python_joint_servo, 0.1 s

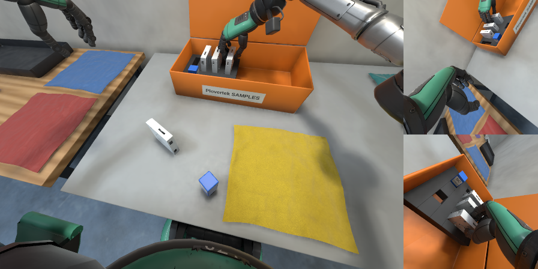R joints 103 10 -78 47 104 -64 -62, 698 26 78, 25 0 -97, 3 100 1, 15, tips 15 34 124, 21 64 125, 3 64 125, -12 64 121, -28 62 109. L joints 90 96 -47 119 93 -76 -4, 471 390 209, 11 23 -97, -91 42 0, 45, tips 14 -16 124, 21 -77 125, 4 -77 125, -12 -77 122, -28 -79 109. Torso joints 140. Base. Head 12 44. Camera 190 17 359, 49 15 -86, 20 -98 -6
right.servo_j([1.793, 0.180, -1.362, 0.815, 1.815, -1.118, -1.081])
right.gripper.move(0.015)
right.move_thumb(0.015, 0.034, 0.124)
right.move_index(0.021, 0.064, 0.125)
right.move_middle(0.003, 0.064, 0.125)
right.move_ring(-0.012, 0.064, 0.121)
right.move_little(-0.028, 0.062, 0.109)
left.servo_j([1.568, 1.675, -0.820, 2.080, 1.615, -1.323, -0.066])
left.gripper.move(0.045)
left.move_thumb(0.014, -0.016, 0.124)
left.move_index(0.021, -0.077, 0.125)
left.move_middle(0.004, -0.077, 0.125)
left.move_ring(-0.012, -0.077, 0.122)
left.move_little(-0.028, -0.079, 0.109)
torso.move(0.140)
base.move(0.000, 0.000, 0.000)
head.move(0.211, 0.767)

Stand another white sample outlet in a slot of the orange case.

right.servo_j([1.795, 0.183, -1.363, 0.822, 1.813, -1.120, -1.076])
right.gripper.move(0.001)
right.move_thumb(0.015, 0.038, 0.123)
right.move_index(0.021, 0.061, 0.124)
right.move_middle(0.003, 0.062, 0.125)
right.move_ring(-0.012, 0.063, 0.121)
left.gripper.move(0.046)
left.move_thumb(0.015, -0.016, 0.124)
left.move_middle(0.004, -0.076, 0.125)
